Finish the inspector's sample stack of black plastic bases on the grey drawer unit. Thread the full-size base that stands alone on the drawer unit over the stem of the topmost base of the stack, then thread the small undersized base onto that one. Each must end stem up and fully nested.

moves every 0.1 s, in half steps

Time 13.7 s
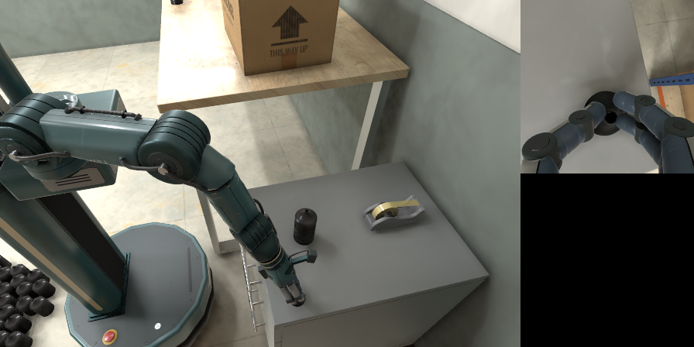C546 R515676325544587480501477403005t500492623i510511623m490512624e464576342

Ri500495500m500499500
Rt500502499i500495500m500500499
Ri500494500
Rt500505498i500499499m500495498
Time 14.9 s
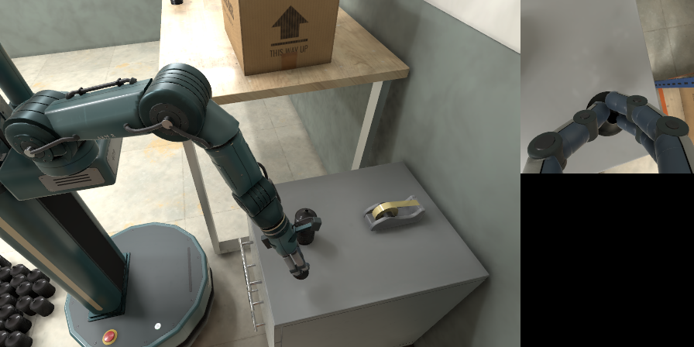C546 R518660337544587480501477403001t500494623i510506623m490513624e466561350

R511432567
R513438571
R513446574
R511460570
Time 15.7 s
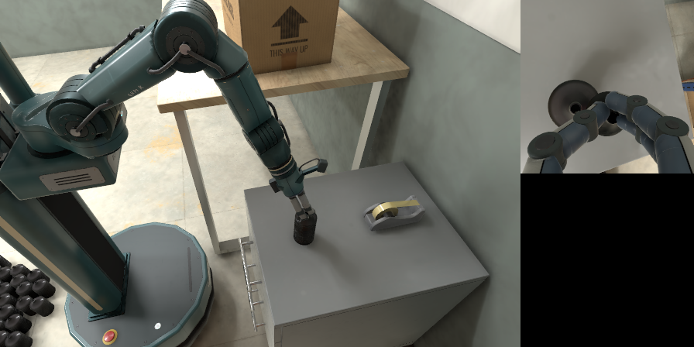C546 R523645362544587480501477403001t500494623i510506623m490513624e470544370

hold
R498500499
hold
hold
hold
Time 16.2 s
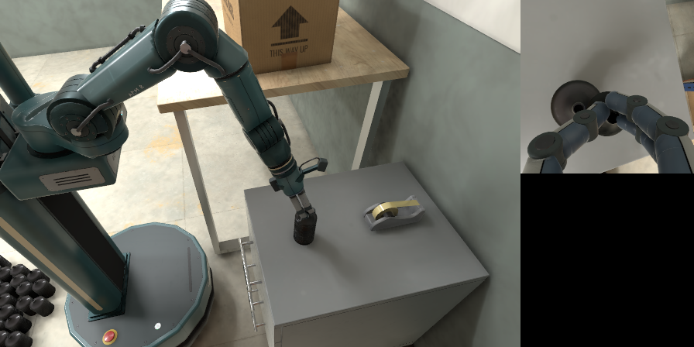C546 R523645362544587480501477403001t500494623i510506623m490513624e470544371

R500500510
R504500521
R505506526
R503512528
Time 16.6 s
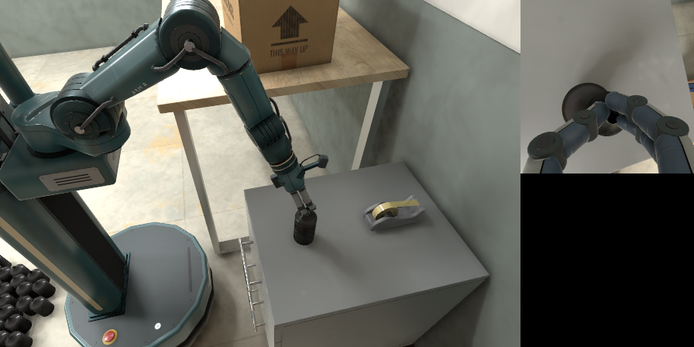C546 R524646365544588480501477403001t500494623i510506623m490513624e471545374

R502516520500498497500
R500518510
R499514502500500500500
R500512500
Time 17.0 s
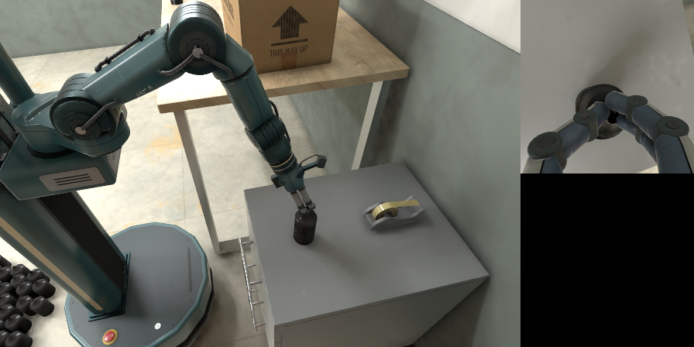C546 R524649368545587480501477403001t500494623i510506623m490513624e473548376

hold
R497502500
hold
hold
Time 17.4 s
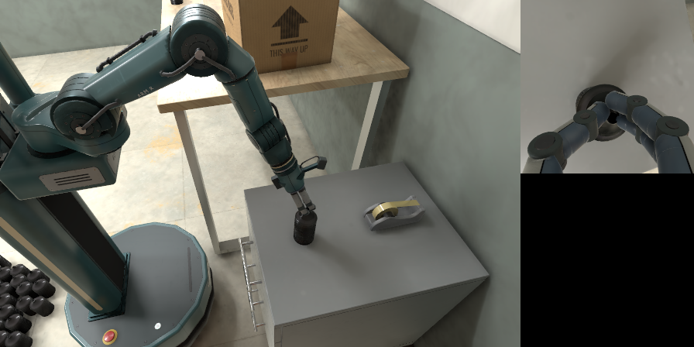C546 R524650368545587480501477403000t500495623i510506623m490513624e473549376

R498498499t500503499m500497499
R498496499t500501500m500499500
R498494499t500499500i500501500m500501500
R498492499t500498500i500503500m500502500
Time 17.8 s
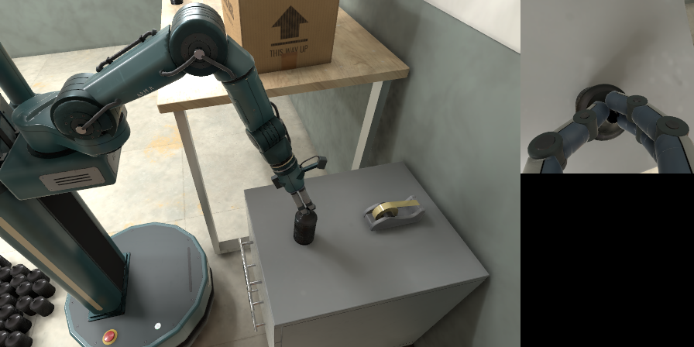C546 R524650368545587480501477403001t500494623i510506623m490514624e473549376

R497488500t500496500i500504500m500503500
R497482500t500495500i500505500m500504500
R493466502t500486499i500512500m500511499
R489448504t500480499i500519500m500518499
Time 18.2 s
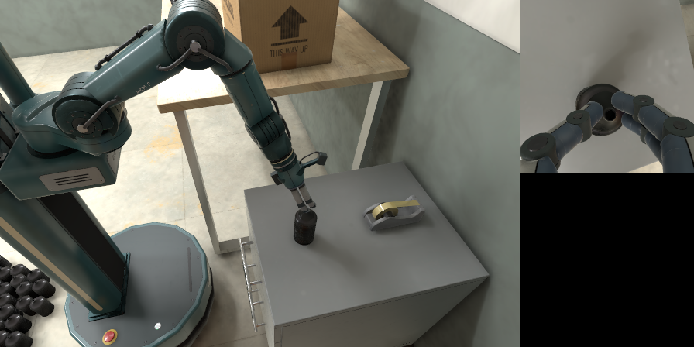C546 R524645369545587480501477403013t500487623i510512623m490519624e471545376

R477434510t500475499i500525500m500524499
R466428514t500477500i500524501m500522500
R463434514t500484499m500513499
R466448514i500509500m500503500
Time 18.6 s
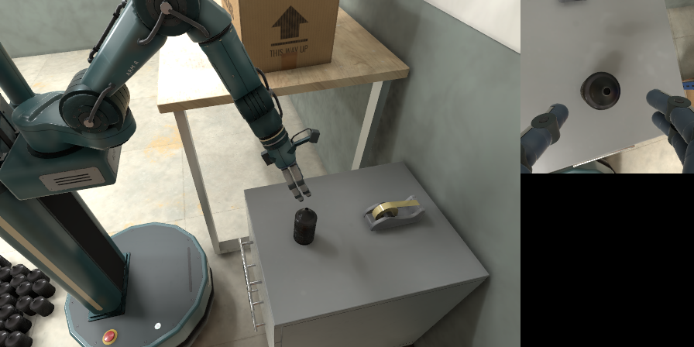C546 R518631371545587480501477403066t500460623i510538624m490543623e463532379

R474464510
R482476506t500499500m500498500
R490488503
R496496499
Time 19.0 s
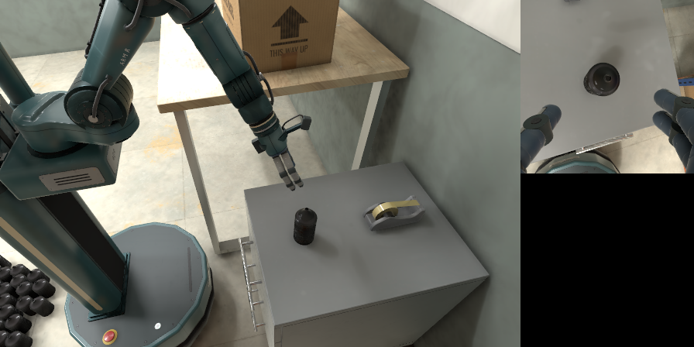C546 R514625373545587480501477403070t500457622i510542623m490542623e458527380

hold
hold
hold
hold
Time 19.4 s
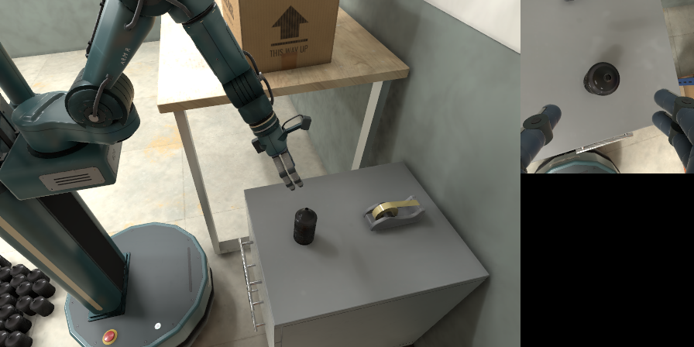C546 R514625373545587480501477403070t500457622i510542623m490542623e458527381

hold
hold
hold
hold
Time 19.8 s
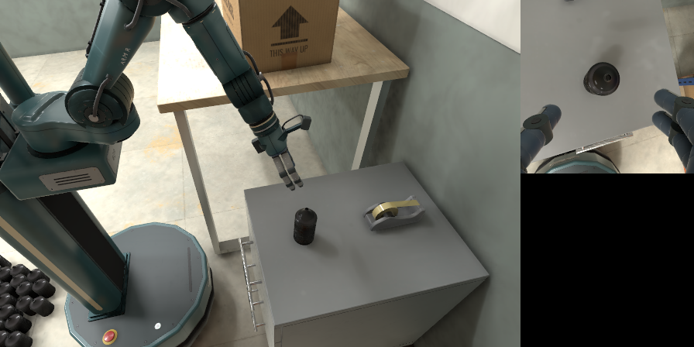C546 R514625373545587480501477403070t500457622i510542623m490542623e458527381

done
